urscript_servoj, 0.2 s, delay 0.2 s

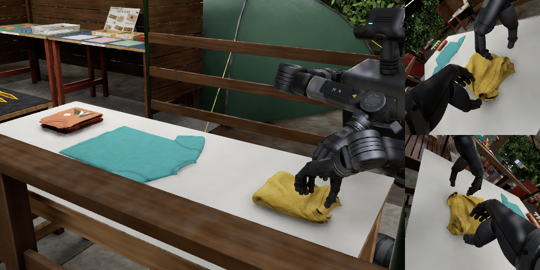R joints 117 -7 -93 90 61 -100 108, 514 125 81, 13 -3 -99, 96 -23 13, 49, tips 15 15 124, 21 79 125, 4 79 126, -13 79 122, -28 81 109. L joints 96 26 -54 47 106 -98 -73, 640 174 78, -2 -13 -99, 13 98 -13, 49, tips 15 -15 124, 21 -78 125, 4 -79 125, -13 -79 122, -27 -81 109. Torso joints 131. Base. Camera 1430 729 600, -56 -74 -36, -80 60 1
servoj([2.0447, -0.1229, -1.6309, 1.5752, 1.0579, -1.7470, 1.8803]) # right
rq_move(125) # right
set_thumb([0.015, 0.015, 0.124]) # right
set_index([0.021, 0.079, 0.125]) # right
set_middle([0.004, 0.079, 0.126]) # right
set_ring([-0.013, 0.079, 0.122]) # right
set_little([-0.028, 0.081, 0.109]) # right
servoj([1.6732, 0.4514, -0.9450, 0.8137, 1.8483, -1.7044, -1.2806]) # left
rq_move(126) # left
set_thumb([0.015, -0.015, 0.124]) # left
set_index([0.021, -0.078, 0.125]) # left
set_middle([0.004, -0.079, 0.125]) # left
set_ring([-0.013, -0.079, 0.122]) # left
set_little([-0.027, -0.081, 0.109]) # left
set_torso([0.131])
set_base([0.000, 0.000, 0.0000])

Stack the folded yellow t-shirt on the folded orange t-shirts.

servoj([2.0385, -0.1999, -1.6579, 1.4679, 1.0777, -1.8094, 1.9762]) # right
rq_move(122) # right
servoj([1.6761, 0.4245, -0.9455, 0.7615, 1.8526, -1.7289, -1.3419]) # left
rq_move(122) # left
set_index([0.021, -0.079, 0.125]) # left
set_little([-0.027, -0.082, 0.109]) # left
set_base([0.000, 0.000, -0.0001])
